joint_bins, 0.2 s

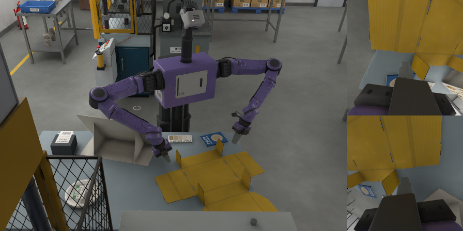R joints 105 82 49 128 -71 -62 58, 365 -244 915, 1 36 -93, -2 -93 -36, 0. L joints 105 66 49 127 -73 -55 68, 371 176 914, -1 -36 -93, -1 -93 36, 0. Torso joints 823. Base. Camera 1502 -722 2047, -75 34 -56, 40 92 1

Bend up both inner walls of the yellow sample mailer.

130 110 126 102 128 116 129 0 130 113 126 102 135 112 124 1 128 128 128 128
